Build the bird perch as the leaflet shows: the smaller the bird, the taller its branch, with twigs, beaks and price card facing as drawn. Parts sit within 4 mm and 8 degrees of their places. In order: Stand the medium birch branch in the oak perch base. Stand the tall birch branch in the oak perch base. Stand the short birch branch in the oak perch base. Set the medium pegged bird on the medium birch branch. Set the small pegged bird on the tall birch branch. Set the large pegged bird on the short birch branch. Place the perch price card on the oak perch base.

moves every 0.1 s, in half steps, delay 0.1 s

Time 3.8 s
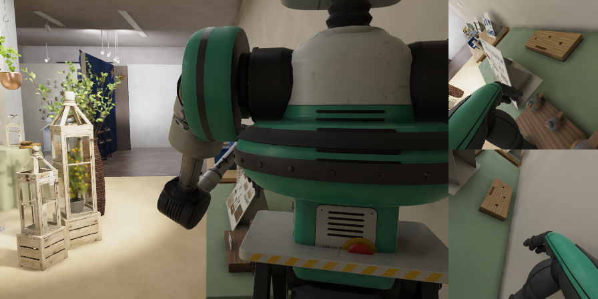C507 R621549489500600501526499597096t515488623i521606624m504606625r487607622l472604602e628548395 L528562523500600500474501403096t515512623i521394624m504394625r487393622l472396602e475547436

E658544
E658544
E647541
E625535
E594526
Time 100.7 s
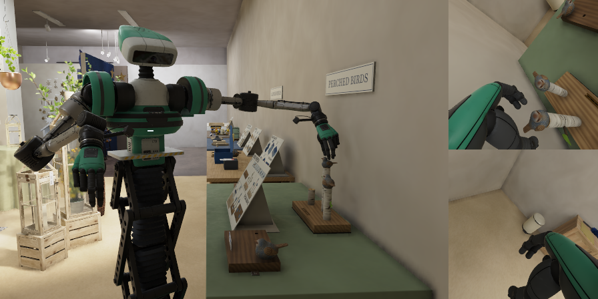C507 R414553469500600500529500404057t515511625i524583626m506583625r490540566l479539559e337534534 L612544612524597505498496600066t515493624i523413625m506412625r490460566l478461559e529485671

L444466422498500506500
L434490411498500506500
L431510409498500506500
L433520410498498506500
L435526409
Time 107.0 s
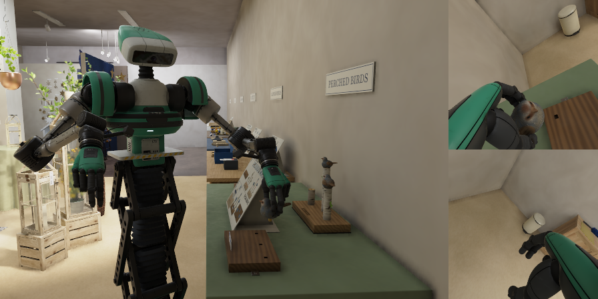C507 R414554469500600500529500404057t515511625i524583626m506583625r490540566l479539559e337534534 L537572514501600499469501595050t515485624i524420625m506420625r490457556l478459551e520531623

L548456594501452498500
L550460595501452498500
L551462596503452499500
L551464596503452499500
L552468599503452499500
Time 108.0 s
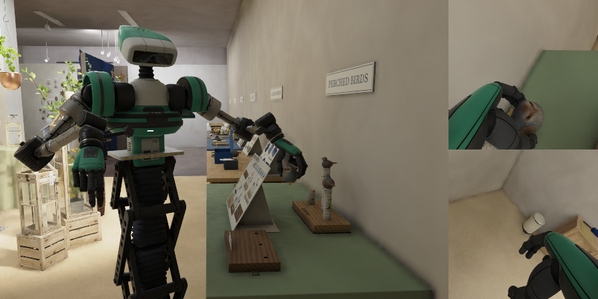C507 R414553469500600500529500404057t515511625i524583626m506583625r490540566l479539559e337534534 L563555563502600501409502541050t515485624i524420625m506420625r490457556l478459551e526520658

L552478602503452499500
L552480602503452499500
L553484600503454499500
L553486600503458499500
L553488600502470501500e481484547
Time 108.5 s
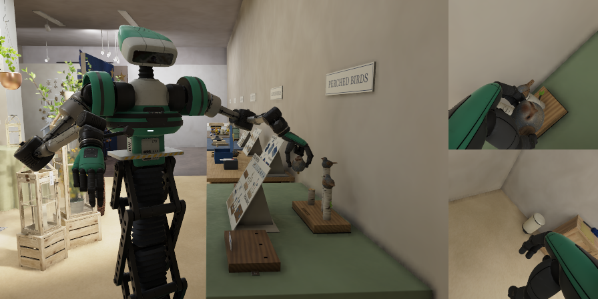C507 R414554469500600500529500404057t515511625i524583626m506583625r490540566l479539559e337534534 L576551589502600502400502503050t515485624i524420625m506420625r490457556l478459551e525509671

L553488600502484501500
L554494603
L556496607501496498500
L556502607e453530534
L555506606e461520530
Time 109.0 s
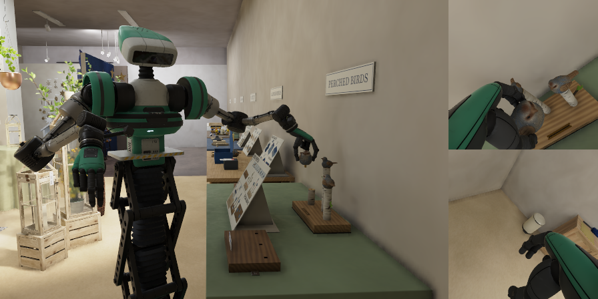C507 R414553469500600500529500404057t515511625i524583626m506583625r490540566l479539559e337534534 L589550614501600502400502495050t515485624i524420625m506420625r490457556l478459551e514516681

L552514602
L550526598
L545536585
L535546566
L522550543
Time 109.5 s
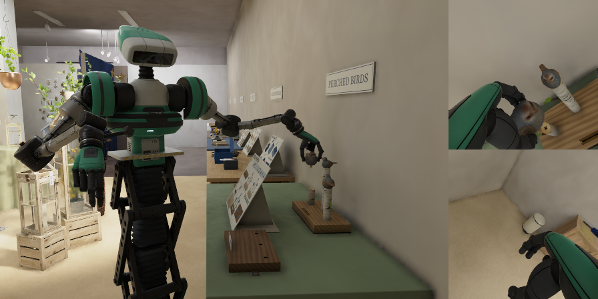C507 R414553469500600500529500404057t515511625i524583626m506583625r490540566l479539559e337534534 L601557637501600502400501494050t515485624i524420625m506420625r490457556l478459551e507520685

L512544522
L503526507e496500502
hold
hold
L500498500
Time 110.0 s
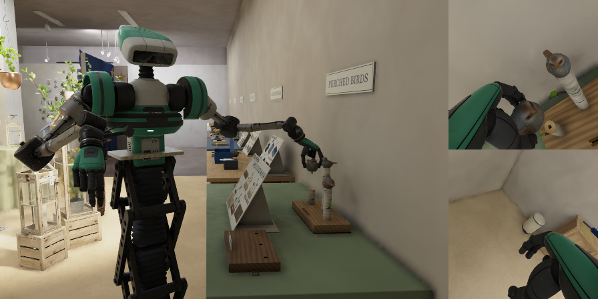C507 R414553469500600500529500404057t515511625i524583626m506583625r490540566l479539559e337534534 L602564640502600503400502494050t515485624i524420625m506420625r490457556l478459551e506521685

hold
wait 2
L500522500
L502548501502498501500t503472494m500515496
L502568504
L503568502
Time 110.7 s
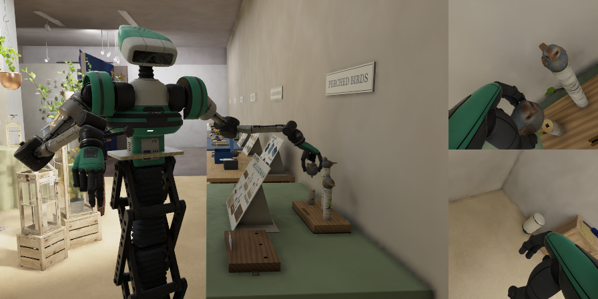C507 R414553469500600500529500404057t515511625i524583626m506583625r490540566l479539559e337534534 L603572640501600504400501494050t516485624i524420625m506420625r490457556l478459551e506522684

L501558503
L499544502
L497524501
L498512499
L502504501
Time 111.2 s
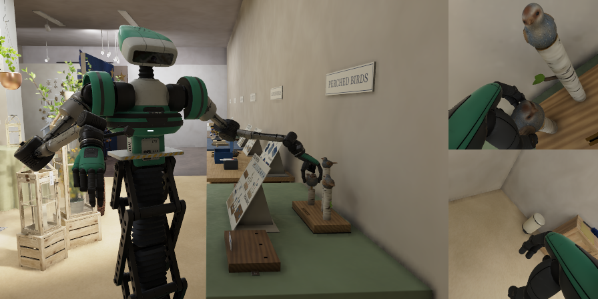C507 R414553469500600500529500404057t515511625i524583626m506583625r490540566l479539559e337534534 L603582640501600504400501494050t516485624i524420625m506420625r490457556l478459551e506525682

L503506502
L502508501
L500508500e502498501
Le501496503
hold
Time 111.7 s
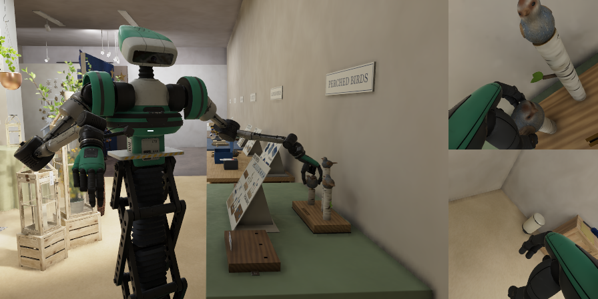C507 R414554469500600500529500404057t515511625i524583626m506583625r490540566l479539559e337534534 L603584640501600504400501494050t516485624i524420625m506420625r490457556l478459551e506525682

hold
L498508499
L498516499t501478496i499512499m500511498
L499514502t500493499i499504499m500504499
Lt500501500i500499500m500499500
Lt500501500i500498500m500499500
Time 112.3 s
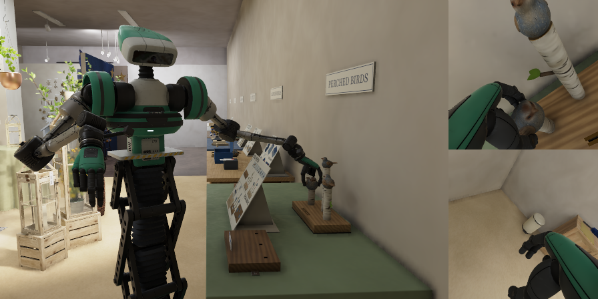C507 R414553469500600500529500404057t515511625i524583626m506583625r490540566l479539559e337534534 L603586640501600503400501494051t516486624i524420625m506420625r490457556l478459551e506525682

Lt500501500i500498500m500498500
Lt500501500i500498500m500498500
Lt500506500i500495500m500494500r500501501l500501501
Lt500509500i500493500m500492500r500501502l500501504
Lt500506500i500495500m500495500r500502506l500501503
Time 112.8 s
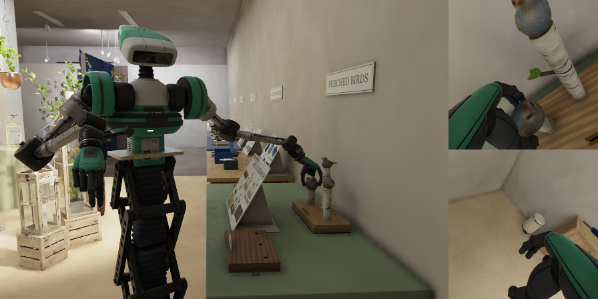C507 R414554469500600500529500404057t515511625i524583626m506583625r490540566l479539559e337534534 L603586641501600504400501494061t516490624i524415625m506415625r490457556l478459552e506525682

Lt499502500i500499500m500499500r500501504l501501506
Lr500501507l501501504
Lr500501505l501501504
hold
L500498500
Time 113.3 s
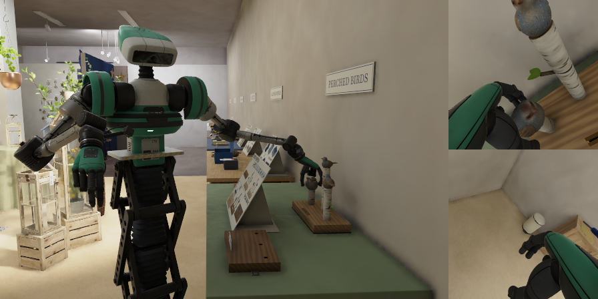C507 R414553469500600500529500404057t515511625i524583626m506583625r490540566l479539559e337534534 L603586641501600504400501494067t515494624i524412625m506412625r490460565l479461559e506525682

Lr500500501l500500501
hold
L501494498
L501476498
L499456497t500497500i500503500m500503500
L499440497t500492500i500508500m500508500
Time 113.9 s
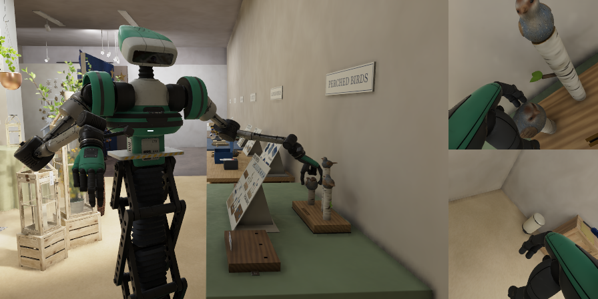C507 R414553469500600500529500404057t515511625i524583626m506583625r490540566l479539559e337534534 L603582640501600503400501494066t515494624i524413625m506413625r490460566l478461560e506525683

L501432496t500488500i500512500m500512500
L503420485t500489500i500512500m500512500e514476507
L504412472t500490500i500512500m500512500e523472501
L501404455498500499500t500490500m500510500e528472494
L494400443t500491500i500505500m500505500e531472489
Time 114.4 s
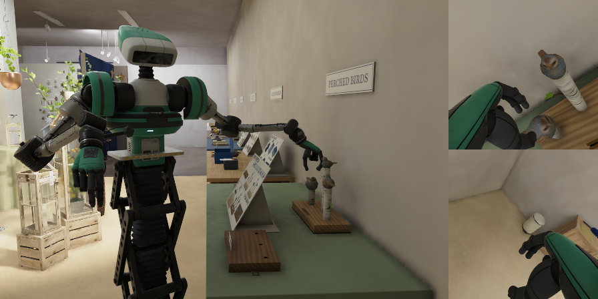C507 R414553469500600500529500404057t515511625i524583626m506583625r490540566l479539559e337534534 L604561635502600503400502494034t515479625i524430625m506430625r490460566l478461560e510519683

L482406433500502500500t500497500i500504500m500504500
L473416425i500501500m500501500
L462428417t500496499i499504499m500504499r500500499l501500499
L453440411500500500500t500498500i500501500m500501500r500501500l501500500
L447454407t500496499i500502499m500502499r500500499
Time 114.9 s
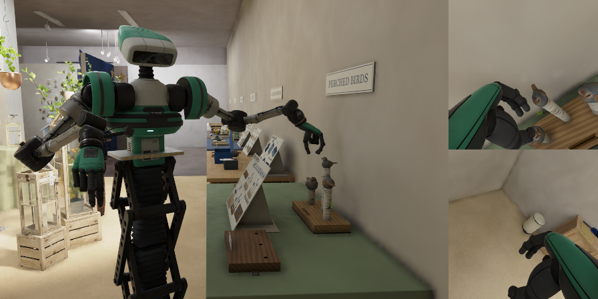C507 R414553469500600500529500404057t515511625i524583626m506583625r490540566l479539559e337534534 L596541616503600503400503494023t515473624i524434625m506435625r490460566l479461559e518511679

L446466411498502499500t500500501i500499500m500499500r500500501e536448478
L464480442e523460487
L484492477i500499501e509480497
L498502499499500502500e501500498
Lt500500499
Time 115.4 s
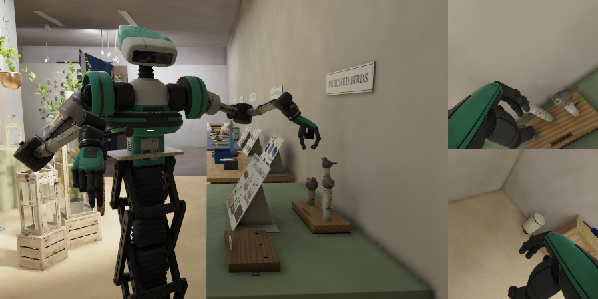C507 R414554469500600500529500404057t515511625i524583626m506583625r490540566l479539559e337534534 L589537604503600503400503495024t515473625i524433626m506434625r490460566l479461560e523504676

L502498501
hold
hold
Le498520492
Le495532489
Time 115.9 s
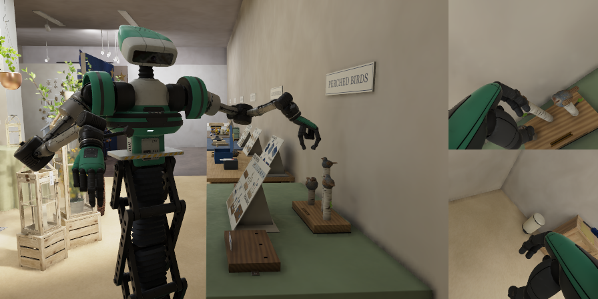C507 R414554469500600500529500404057t515511625i524583626m506583625r490540566l479539559e337534534 L589536604503600502400503495024t515473624i524434626m506434625r490460566l479461560e523505676

L496500492e499526487
L472494460e515492481
L446492426e530462472
L432492411e535464458
L430502413e526500446
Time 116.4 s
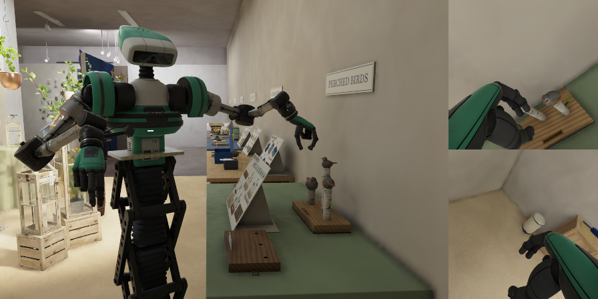C507 R414553469500600500528500404057t515511625i524583626m506583625r490540566l479539559e337534534 L580535592503600502400504495024t515473624i524434626m506434625r490460566l479461560e527503670

L430508413498500499500
L427514411
L425520410
L424524411
L423528413498502499500
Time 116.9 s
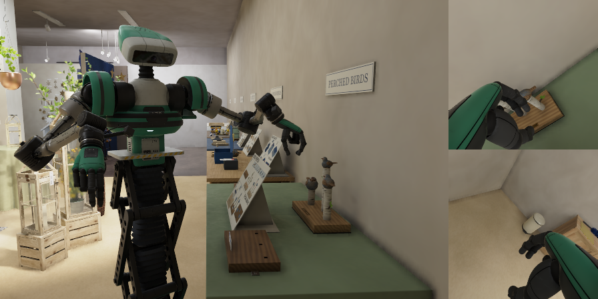C507 R414553469500600500529500404057t515511625i524583626m506583625r490540566l479539559e337534534 L562539569504600502400504495024t515473624i524434626m506434625r490460566l479461560e529517649

L421532416
L422538419
L422542422e480530422
L423546425e485514428
L423550428e488504432
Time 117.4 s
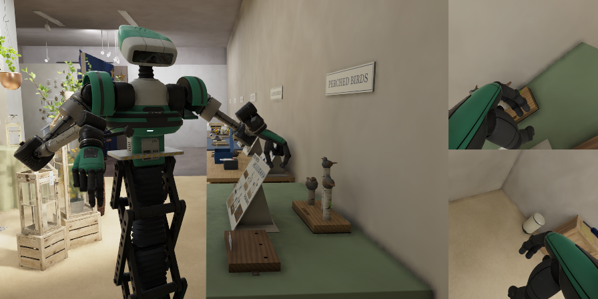C507 R414554469500600500529500404057t515511625i524583626m506583625r490540566l479539559e337534534 L542548548505600501400505496024t515473624i524434626m506434625r490460566l479461560e525526629

L424556430498502499500e479512433
L423558432e465522436
L424564438498502499500e456530440
L423568442e453528445
L425578450
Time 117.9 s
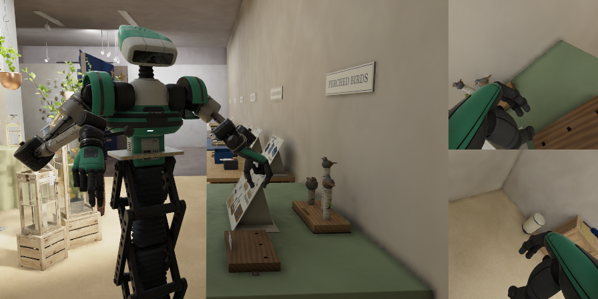C507 R414553469500600500528500404057t515511625i524583626m506583625r490540566l479539559e337534534 L523564532506600501400506497024t515473624i524434626m506434625r490460566l479461560e516531613

L428580457
L431588466498502499500
L436592477
L445592492
L457584503498500499500
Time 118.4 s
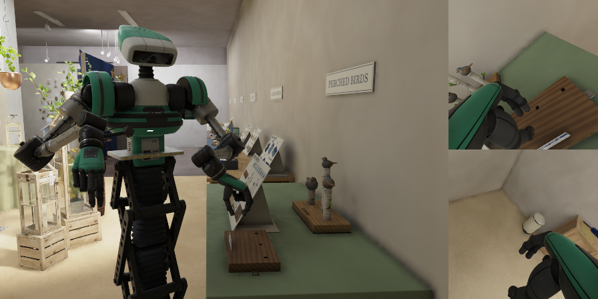C507 R414554469500600500529500404057t515511625i524583626m506583625r490540566l479539559e337534534 L507586524507600501400507498024t515473624i524434626m506434625r490460566l479461560e503538606

L472570510
L481552511
L492528509
L497510505
hold
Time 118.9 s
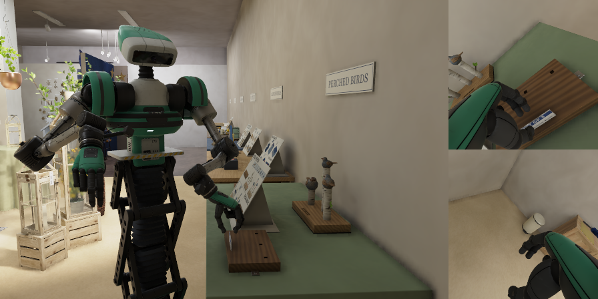C507 R414553469500600500529500404057t515511625i524583626m506583625r490540566l479539559e337534534 L502597526507600500400507498024t515473624i524434626m506434625r490460566l479461560e499542607

hold
L501518498
L504536498t500498501i500503500m500502501
L502546497499500502500t500497500i500503499m500501500r500500499
L501538498t501490498i499506499m500504499r500500497l500500498
L500524500t500499500i500501500m500501500r500500499l499500500
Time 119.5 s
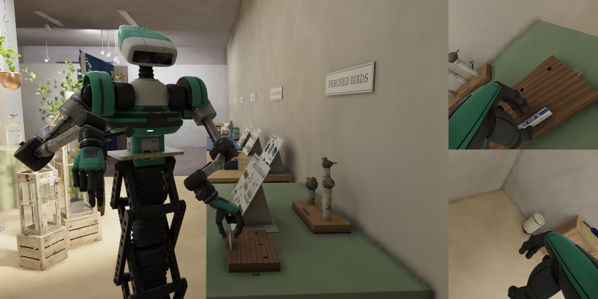C507 R414554469500600500529500404057t515511625i524583626m506583625r490540566l479539559e337534534 L503604525507600500400507498020t515471624i524436625m506435625r490460566l479461560e497543606

Lr500500501l500500501
Ll500500501
Lt500499500i500502500m500502500r500500501
Lt500495500i500505500m500505500
Li500505500m500505500
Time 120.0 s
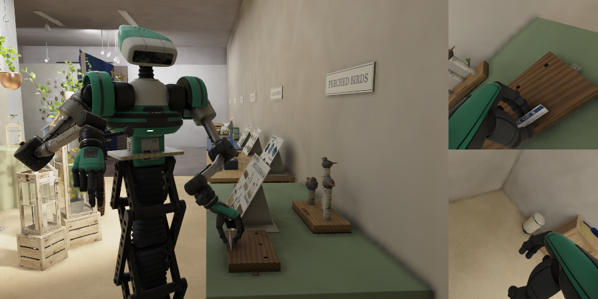C507 R414553469500600500529500404057t515511625i524583626m506583625r490540566l479539559e337534534 L503606525507600499400507498017t515469624i524438625m506437625r490460566l478461560e497543607

Lt500495500i500505500m500505500
Lt500495500i500505500m500505500
Li500505500m500505500
Lt500496500i500506500m500505500
Lt500495500m500505500
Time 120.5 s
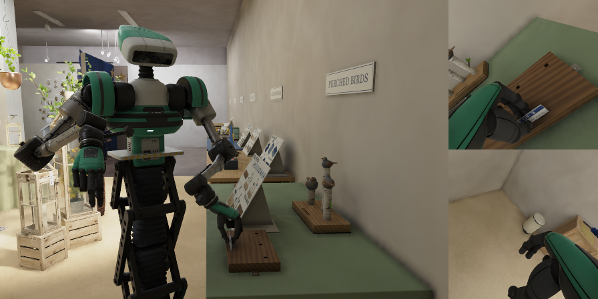C507 R414554469500600500529500404057t515511625i524583626m506583625r490540566l479539559e337534534 L503606525507600499400507498001t515462625i524446626m506445626r490460566l478461560e497543607

Lt500499499i500502499m500501499
L499500502t501486494i498507496m500506496r500500498l501500499
Lt503474488i496513494m499511493r500500497l501500497
Lt504467482i495517492m499515491
L500496500t504468483r500500497l501500497
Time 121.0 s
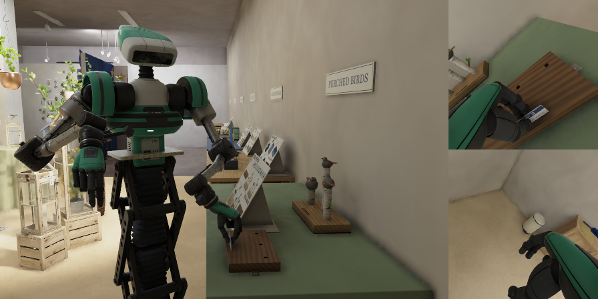C507 R414554469500600500529500404057t515511625i524583626m506583625r490540566l479539559e337534534 L503606525507600499400507498000t515459624i524447625m506447625r490460564l479461558e497543607

L500476500i495517492r500500497l501500497
L497458493
L486458467r500500497l500500498
L473472439r500500497l500500498
L474468416
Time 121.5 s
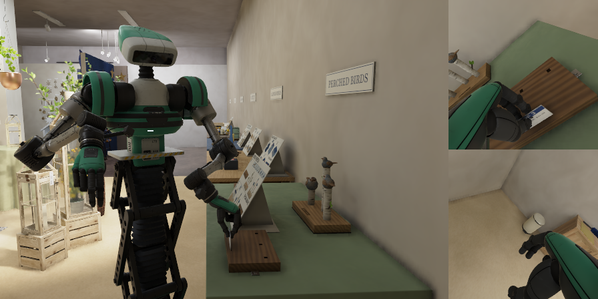C507 R414553469500600500529500404057t515511625i524583626m506583625r490540566l479539559e337534534 L501599521507600499400507498000t516459624i526448625m503448624r490460560l479461554e495541601

L489454416i493517492r500499498l500499498
L525436454e508466462
L560428504e551480510
L584430546t504470484i497519490r499499499l500499499e576494548
L587442565e577498565
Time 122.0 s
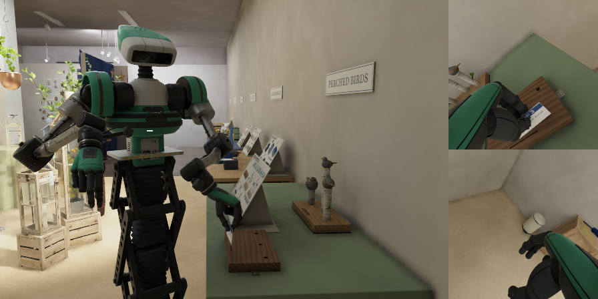C507 R414554468500600500529500404057t515511625i524583626m506583625r490540566l479539559e337534534 L506585511507600500400507498000t515458623i521446626m503449624r490459558l479460552e499535596

L586450574e574498573
L583456574t503470484r500499499l500499499e567494576
L582460579e561490579
L581464580e556484583
L582466583503500499500e550480584
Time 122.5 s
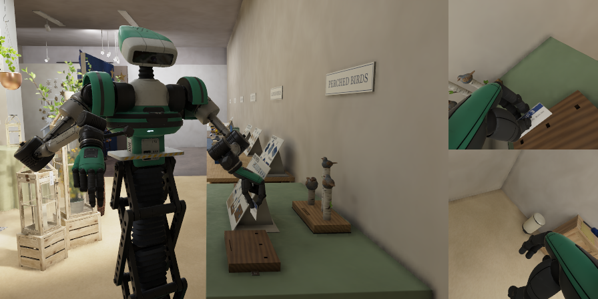C507 R414554469500600500529500404057t515511625i524583626m506583625r490540566l479539559e337534534 L527574529507600499400507498000t516458623i524447625m503448624r490458556l478458551e516533616

L582470586e546476583
L582474586504500501500e541470583
L580478586507498500500t502470484i495519490r500499499e537466582
L578482588
L578484588506500499500
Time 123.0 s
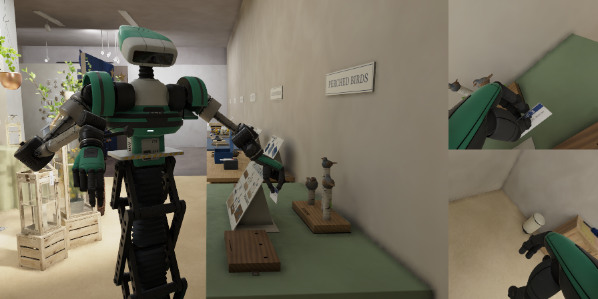C507 R414554469500600500529500404057t515511625i524583626m506583625r490540566l479539559e337534534 L547567551507600502400507498000t516458623i524447625m503448624r490458556l478458551e525526638

L579488591506500499500
L579492591507500500500
L576500591
L575506593504500501500t501470484i495520490
L572512594506498499500e506430567
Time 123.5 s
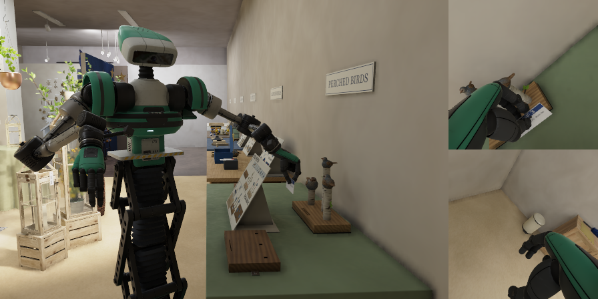C507 R414553469500600500529500404057t515511625i524583626m506583625r490540566l479539559e337534534 L567566574507600507400507498000t516458623i524447625m503448624r490457555l478458551e529513658

L571520592506498499500
L566530592506500499500
L562544591504500501500
L556556585504500501500
L546568579504500501500
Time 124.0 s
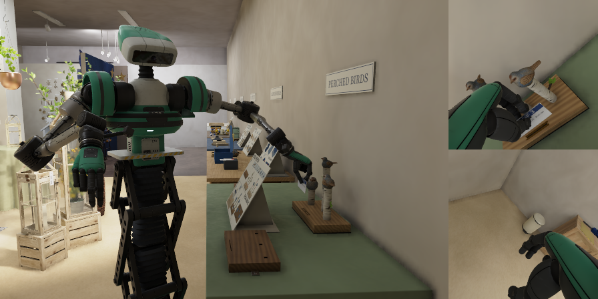C507 R414554469500600500529500404057t515511625i524583626m506583625r490540566l479539559e337534534 L584574597507599511400507498000t515458623i523447625m503448624r490457555l478458551e529498669

L533576565
L521578552503500499500t500470485m502514492
L508568534
L503554521
L501530510
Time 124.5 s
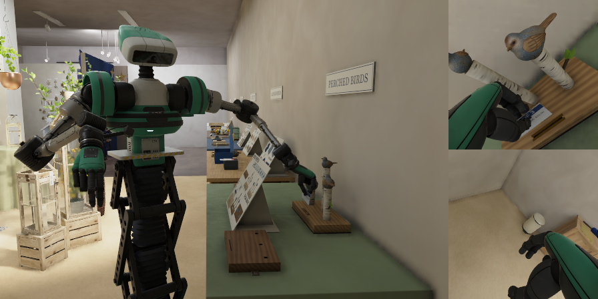C507 R414554469500600500529500404057t515511625i524583626m506583625r490540566l479539559e337534534 L590592611506599514400507498000t515458624i523447625m504448624r490457555l478458551e528502670

hold
L500500500
hold
hold
L499512494
L496522488
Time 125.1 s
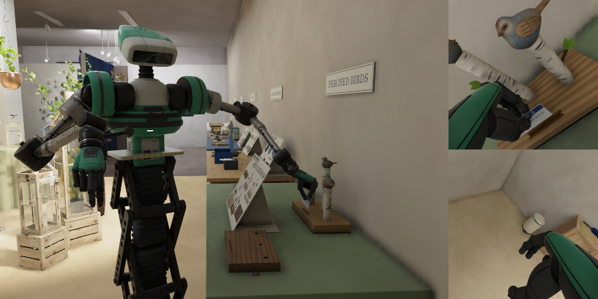C507 R414553469500600500529500404057t515511625i524583626m506583625r490540566l479539559e337534534 L590595612507599514400507498000t515458624i523447625m504448625r490457555l478458551e527504669

L495522489
L499512497
L503510502
L504510505t499470484
L502510501
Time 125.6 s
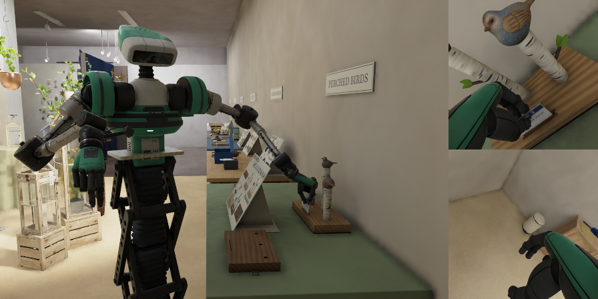C507 R414554469500600500529500404057t515511625i524583626m506583625r490540566l479539559e337534534 L590599610507599514400507498000t515458624i523447625m504448625r490457555l478458551e527508668

L500506500
L498504499
hold
hold
hold
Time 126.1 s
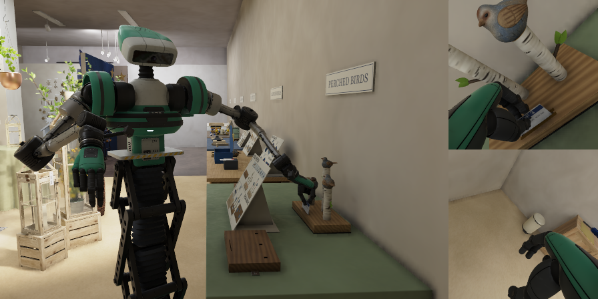C507 R414554469500600500529500404057t515511625i524583626m506583625r490540566l479539559e337534534 L590601610507599514400507498000t514458624i523448625m504448625r490457555l478458551e526509668

L499502494
L499504490498500499500
L500506493496500499500
L500506500490500501500
L498508506487500501500
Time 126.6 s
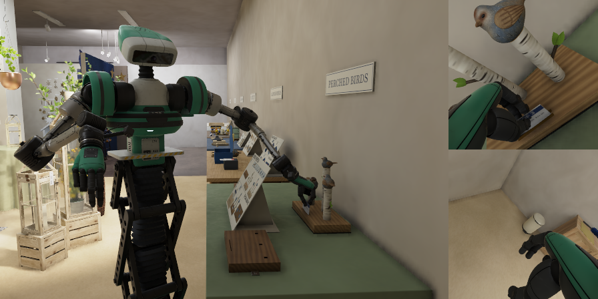C507 R414554469500600500529500404057t515511625i524583626m506583625r490540566l479539559e337534534 L590602609507599511400507498000t514458624i523448625m504448625r490457555l478458551e526510668

L498508506487500498500
L500508507489500498500
L498510506491500499500
hold
hold
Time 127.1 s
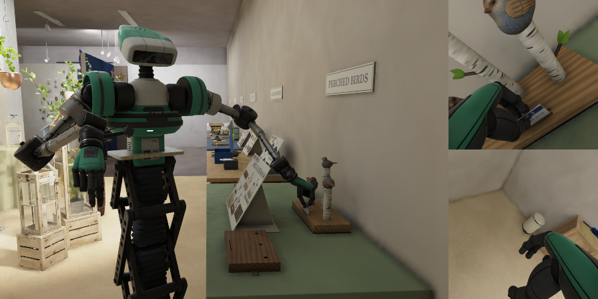C507 R414554469500600500529500404057t515511625i524583626m506583625r490540566l479539559e337534534 L590604610508600502400508497000t514458624i523448625m504448625r490457555l478458551e526508669

hold
Lt499484494i498510496m501508496
Lt499500500i500501500m500501500
Lt500501500i500499500m500499500
Lt500501500i500498500m499498500
Lt500501499i500498499m500498499
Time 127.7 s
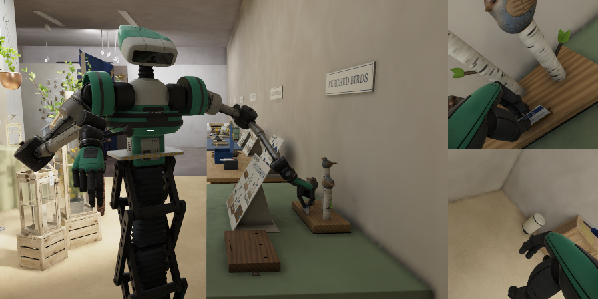C507 R414553469500600500529500404057t515511625i524583626m506583625r490540566l479539559e337534534 L590604611508600502400508497000t514461624i523446626m504446625r490457555l478458551e526508669

Lt500502500i500497500m500497500
Lt500509500i500491500m501491500r500501504l500501503
Lm501492500
Lt501507500m502493500r500502507l501502506
Lr500501504l500501503
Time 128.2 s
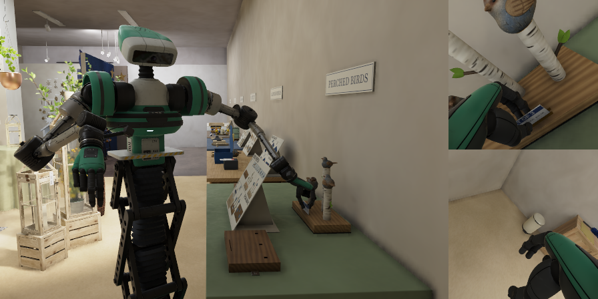C507 R414553469500600500529500404057t515511625i524583626m506583625r490540566l479539559e337534534 L590604611508600502400508497016t514469624i523438625m504438625r490458559l478459553e526508669

hold
Lm501500500r500500502l500500502
hold
L502498501r500500502
Lr500500502l501500502
L500498500
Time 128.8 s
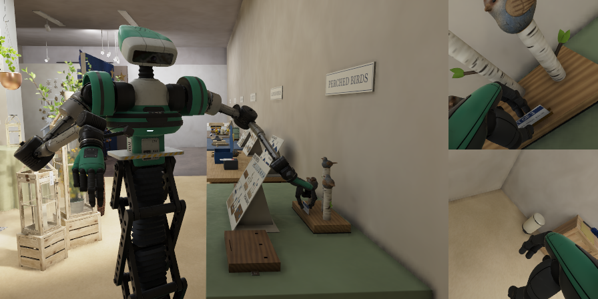C507 R414553469500600500529500404057t515511625i524583626m506583625r490540566l479539559e337534534 L590604611508600502400508497019t515470624i523436625m506436625r490459564l478460558e526508670

L498486499r500500502
L498466499l500501501
L499442494500490500500
L494426487500474500500
L488412471500458500500
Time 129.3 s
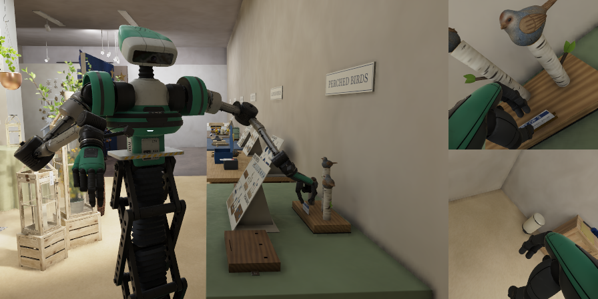C507 R414553469500600500529500404057t515511625i524583626m506583625r490540566l479539559e337534534 L590594610508600503401508490019t515470624i523436625m506436625r490459566l479461560e527502671

L482404459499448502500
L478402447499442502500
L475402440502440501500e508554441
L471406435502440501500
L469408431502440501500
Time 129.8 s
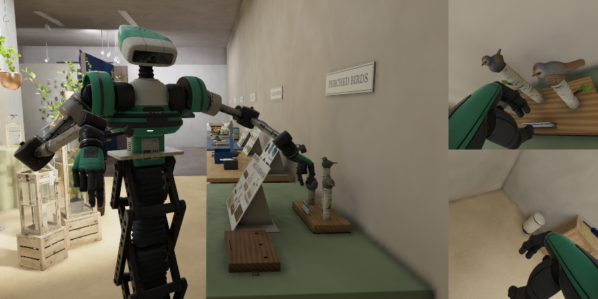C507 R414554469500600500529500404057t515511625i524583626m506583625r490540566l479539559e337534534 L584570597506600505417508445019t515470624i523436625m506436625r490459566l479461560e529510660

L469420431502450501500
L469438431501472503500e521490418
L471452435501488503500e531440442
L476474446500494500500e528438451
L476510446e510480449
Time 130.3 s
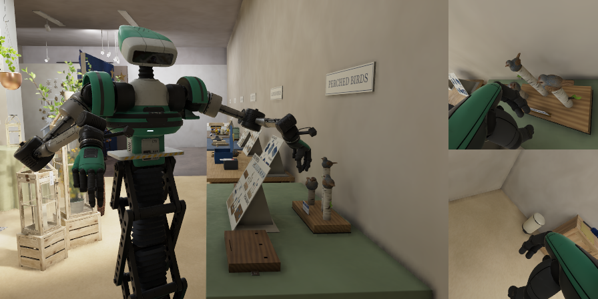C507 R414553469500600500528500404057t515511625i524583626m506583625r490540566l479539559e337534534 L577555581504600507432507427019t515470624i523436625m506436625r490459566l479461560e534507641

L479542455e497512457
L487550472
L496538492
hold
hold
